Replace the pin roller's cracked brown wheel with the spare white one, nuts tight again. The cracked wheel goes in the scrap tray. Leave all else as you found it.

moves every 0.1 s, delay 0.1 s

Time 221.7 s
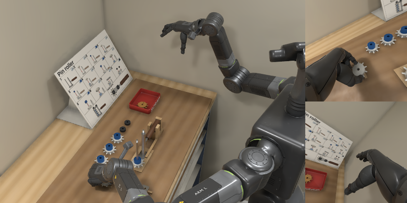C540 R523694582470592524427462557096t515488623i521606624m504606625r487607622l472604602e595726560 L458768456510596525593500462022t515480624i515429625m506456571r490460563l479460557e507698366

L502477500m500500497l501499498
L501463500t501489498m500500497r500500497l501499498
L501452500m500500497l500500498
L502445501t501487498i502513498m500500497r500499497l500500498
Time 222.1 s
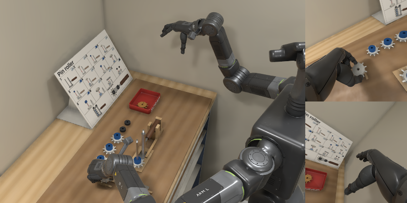C540 R523694582470592524427462557096t515488623i521606624m504606625r487607622l472604602e595726560 L458760456510596525593500462023t515480624i515428625m506456568r490460560l479460554e508697364

Re500501500 L504444502t501489498i502512498m500500497l500500498e503488497
L511448508t501486497i502514497r500499498
L520453515t501483497i502517496m500499498r500499498l500499499
L532467524t501481496i502519495l500499499
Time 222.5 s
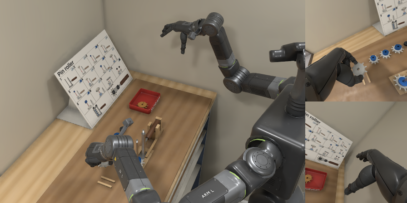C540 R523694582470592524427461557096t515488623i521606624m504606625r487607622l472604602e595726561 L459739457510596526593501462023t515480624i515428626m506456564r490459558l479459552e510693363

L540480530500501500500t502479495i503521494r500499499
L544489534t502481496i503519495r499498499
L544493534t502479495i503521494e488485522
L539498530t502476494i503523493
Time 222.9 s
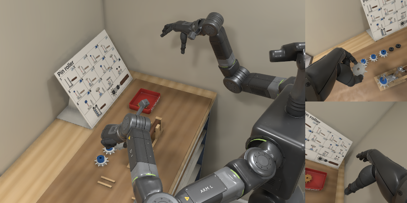C540 R523694582470592524427462557096t515488623i521606624m504606625r487607622l472604602e595726561 L473729469510596525592500462023t515480624i516429625m506455563r490458556l478458551e506689369

L532502523t502475493i502524492
L521509514
L511513507t502482496i502517496
L504510502t501489498i502511498m500500499
